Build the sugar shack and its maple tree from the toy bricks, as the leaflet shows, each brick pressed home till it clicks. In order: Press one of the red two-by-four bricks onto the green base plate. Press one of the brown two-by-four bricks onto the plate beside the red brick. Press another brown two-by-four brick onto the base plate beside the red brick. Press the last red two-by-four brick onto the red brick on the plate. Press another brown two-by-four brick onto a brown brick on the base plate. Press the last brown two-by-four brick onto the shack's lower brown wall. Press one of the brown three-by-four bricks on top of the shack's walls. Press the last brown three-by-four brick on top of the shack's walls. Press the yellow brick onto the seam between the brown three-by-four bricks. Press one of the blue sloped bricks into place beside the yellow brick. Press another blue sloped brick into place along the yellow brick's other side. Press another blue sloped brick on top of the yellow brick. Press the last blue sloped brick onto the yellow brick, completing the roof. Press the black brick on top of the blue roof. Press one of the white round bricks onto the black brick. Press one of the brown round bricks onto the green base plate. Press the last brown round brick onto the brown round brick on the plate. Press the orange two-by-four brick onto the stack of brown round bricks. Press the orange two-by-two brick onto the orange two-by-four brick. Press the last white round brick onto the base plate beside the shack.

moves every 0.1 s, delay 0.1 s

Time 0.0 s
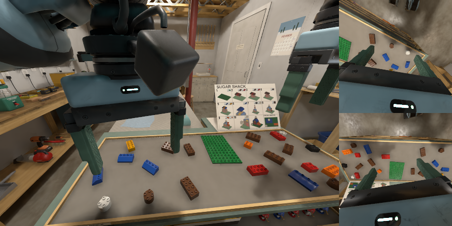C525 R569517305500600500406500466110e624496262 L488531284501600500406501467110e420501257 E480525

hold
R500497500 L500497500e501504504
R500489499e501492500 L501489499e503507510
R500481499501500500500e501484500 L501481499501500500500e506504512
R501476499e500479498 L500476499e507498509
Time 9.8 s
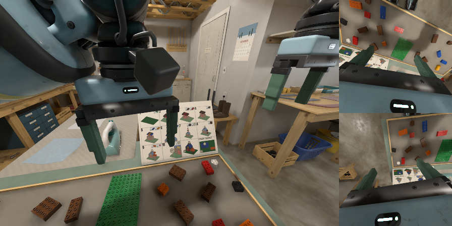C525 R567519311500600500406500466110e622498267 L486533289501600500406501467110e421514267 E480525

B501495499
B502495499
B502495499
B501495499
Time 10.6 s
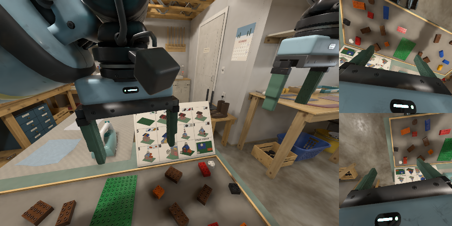C525 R567519311500600500406500466110e622498267 L486533289501600500406501467110e421514267 E480525

B501496499
B501497499
B500497499
B500497500
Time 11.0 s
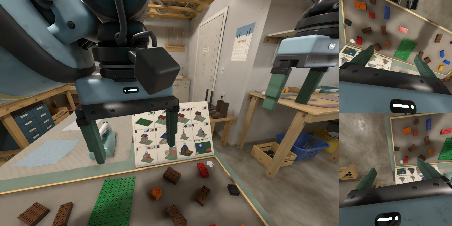C525 R567519311500600500406500466110e622498267 L486533289501600500406501467110e421514267 E480525

B501497500
B501497500
hold
B500498499
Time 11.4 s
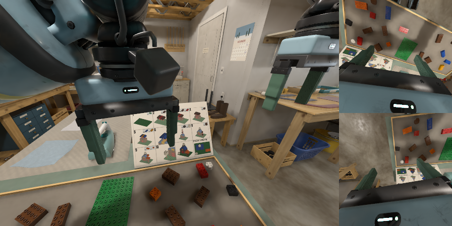C525 R567518311500600500406500466110e622498267 L486533289501600500406501467110e421514267 E480525

hold
hold
B501499500
hold
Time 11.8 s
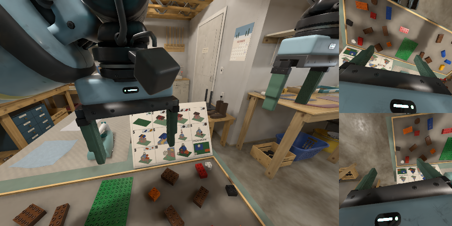C525 R567519311500600500406500466110e622498267 L486533289501600500406501467110e421514267 E480525

hold
L500500500
hold
hold
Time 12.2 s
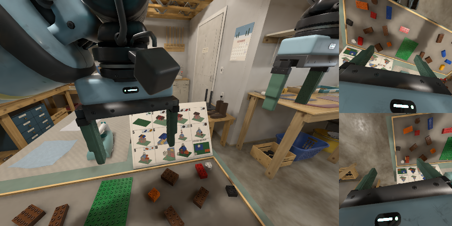C525 R567519311500600500406500466110e622498267 L486533289501600500406501467110e421514267 E480525

hold
E501501
E517514
E545537
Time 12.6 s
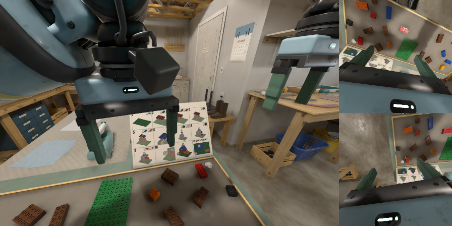C525 R568518310500600500406500467110e622497267 L486533289501600500405501468110e421513267 E481525

E576562
E595577
E594575
E571557
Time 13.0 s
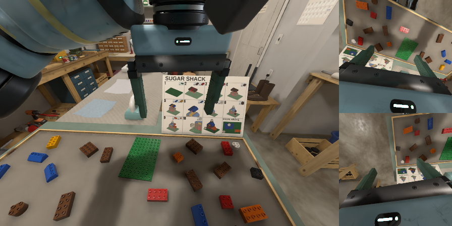C540 R591513288500600500400500498110e629492229 L507527293501600500400501499110e438508293 E499540

hold
hold
hold
hold
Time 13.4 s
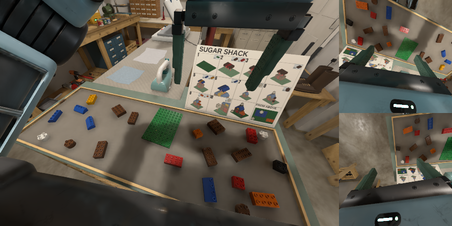C549 R600510272500600500401500517110e627489207 L519524293501600500402501518110e451505306 E510549

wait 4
R501501500500501500500
R504502499500503500500
R507503498501505501500
R509504497501507501500e503505493
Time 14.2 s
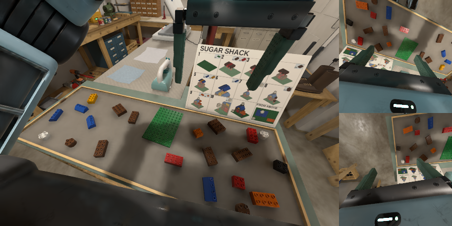C549 R601510272500600500402500519110e627489207 L519524293501600500402501518110e452505306 E510549

R511505497501509501500e503505491
R513507496501511502500e505507490
R515509496501513502500e506510489
R517511496501514502500e506512489
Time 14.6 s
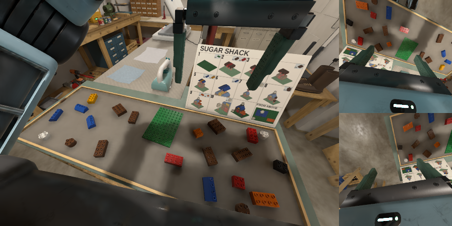C549 R606513270498600502405497532110e629492203 L519524293501600500402501518110e452505306 E510549

R518513495501516503500e507514488
R519514495501517504500e508516487
R519517495501517504500e508518488
R518521495500518505500e509521489
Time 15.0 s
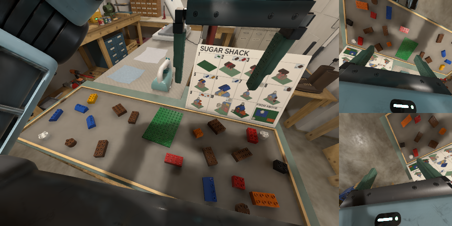C549 R614518268494600505416492554110e632498198 L519524293501600500402501518110e451505306 E510549

R517523497500519505500e509522490
R515525498499519505500e509524492
R512528499499519506500e509527495
R510529501498519507500e508527496
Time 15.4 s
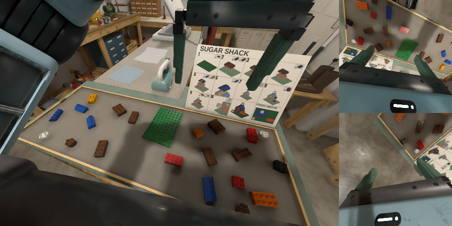C549 R622528266487599508436486576110e636509193 L519524293501600500402501518110e451505306 E510549

R507530504497518507500e508527499
R503532506497517506500
R499533509497516506500e507527505
R495533511496516506500e506526509
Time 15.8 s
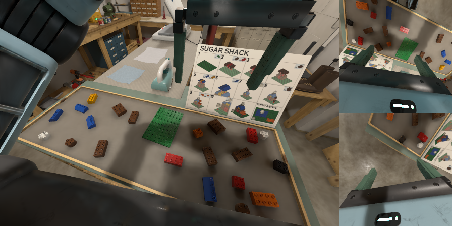C549 R625542268479597509462484591110e640521193 L519524293501600500402501518110e451505306 E510549

R491532513495515505500e506527513
R487531515495513504500e506526517
R484528518495512504500
R481527518495511503500e504522521
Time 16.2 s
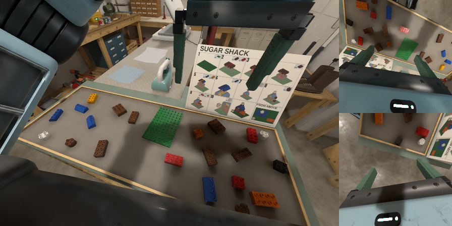C549 R622557273473596507485488598110e642533198 L519524293501600500402501518110e451505306 E510549

R478525518495510502500e502517523
R476522519495509501500e501513525
R474519519495508500500e500510526
R473518518496508498500e498508528
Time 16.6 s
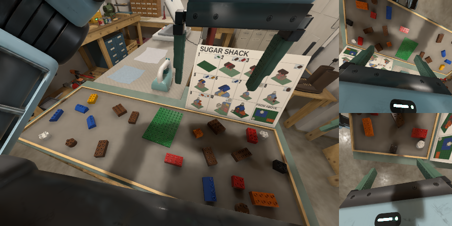C549 R613568282470595504501496600110e643541209 L519524293501600500402501518110e451505306 E510549

R474515517496507497500e498505526
R474514515496506497500e497502526
R475512514497506496500e496500526
R477510513498506495500e495497525
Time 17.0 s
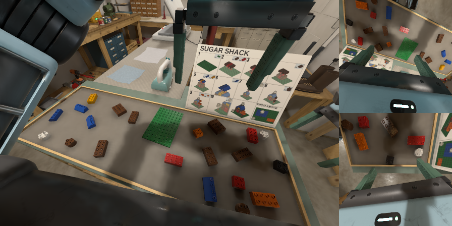C549 R601575289474597500512503599110e642543221 L519524293501600500402501518110e452505306 E510549

R478509511498505495500e495495523
R481507510499505494500e494493523
R483506508499505494500e494492521
R485505507499504494500e494491519
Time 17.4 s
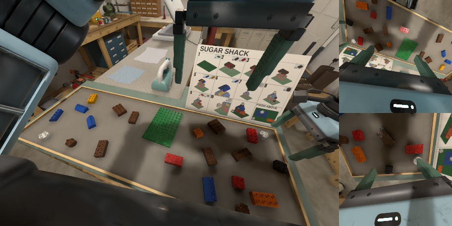C549 R591580295483598499521505598110e640541232 L519524293501600500402501518110e451505306 E510549

R488504506500504494500e495490515
R489504505501504494500e494491515
R491503504501503495500e495492512
R493502504501503496500e496492509
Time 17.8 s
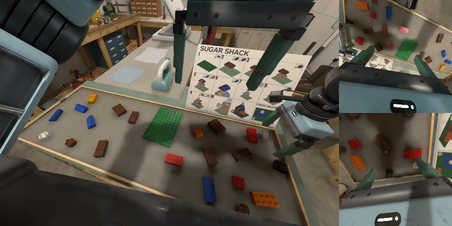C549 R586581298492600499528503596110e637537239 L519524293501600500402501518110e452505306 E510549

R495502503500502496500e495492510
R496502502500502496500e497494507
R497501502501502497500e497496506
hold
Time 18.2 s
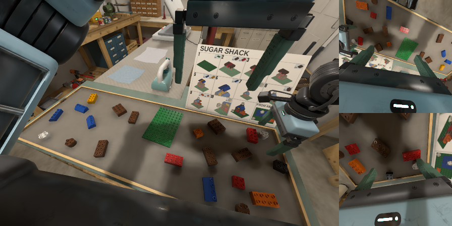C549 R583583299498600499532501595110e635534244 L519524293501600500402501518110e451505306 E510549

hold
R500499500500500500500
hold
hold
R496501499500507500474 L497512499500501500474e490497501
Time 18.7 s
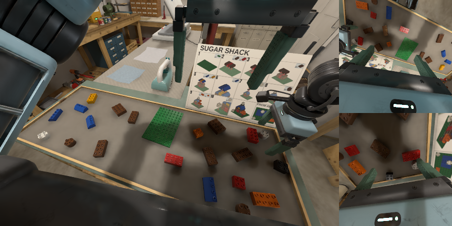C549 R583582299500600500533500595110e635533244 L519523293501600500402501518110e452504306 E510549

R491502497500515500500 L494526498e480496502
R487504495500520500500 L490536498500501500500e475494501
R486506494500524500500 L488544498500502500500e476501503
R485507493500527500500 L488546497500502500500e480512507
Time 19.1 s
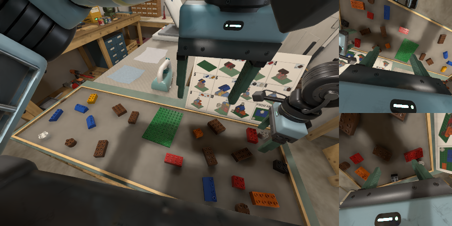C549 R579584298500600500550500586084e634533246 L516534292500600500402500519084e445503306 E510549

R485508493500527500500 L488547497499502500500
R485509494500527500500 L489547497500502500500
R485511494500526500500 L489547497500502500500
R487510494500522500500 L489546496500502500500
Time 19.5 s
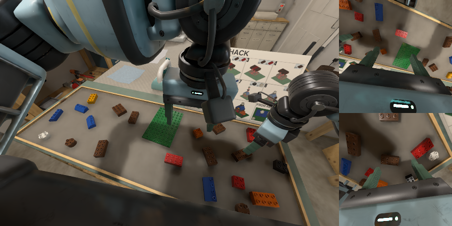C549 R573587296500600500581500559084e633534249 L511555291500600500403500522084e437512310 E510549

R490508495500518501500 L489546497500502500500e489524506
R493505497500512501500e498499503 L489547497500502500500e490523505
R496503499500507500500 L489545497e491523504
L491538497500501500500
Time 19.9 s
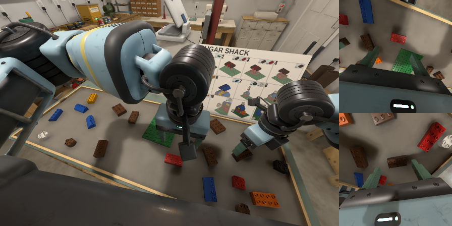C549 R568591294500600500594500535084e631535251 L506576290500600500403500525084e433522313 E510549

R500502499 L493530498500502500500
L496520499
R500500500 L498512499
L499505500
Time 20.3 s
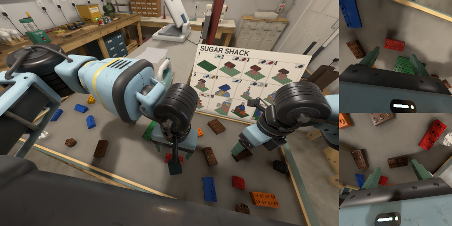C549 R568591294500600500595500532084e631535252 L503590289500600500404500527084e431530314 E510549

L499502500
hold
hold
hold
R504506497 L502506497
